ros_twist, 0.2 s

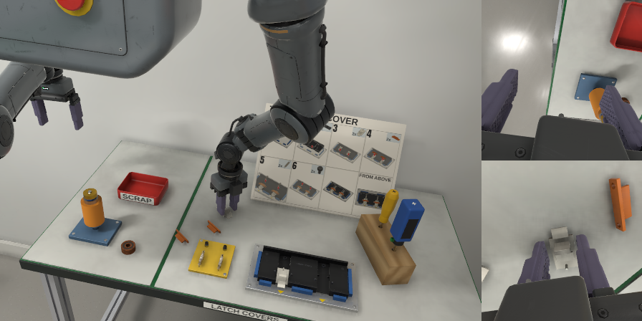R 392 -159 831, 0 0 -100, -70 71 0, 33. L 360 308 1049, 0 -6 -100, -1 -100 6, 94. Base. Camera -504 -308 1614, 82 11 -56, 19 -98 8

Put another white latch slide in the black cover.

right_twist: {linear: {x: 0.000, y: 0.002, z: 0.000}, angular: {x: 0.00, y: 0.00, z: 0.00}}
right_gripper: {position: 0.009}
left_twist: {linear: {x: 0.000, y: 0.000, z: 0.000}, angular: {x: 0.00, y: 0.00, z: 0.00}}
left_gripper: {position: 0.094}
cmd_vel: {linear: {x: 0.000, y: 0.000}, angular: {z: 0.00}}
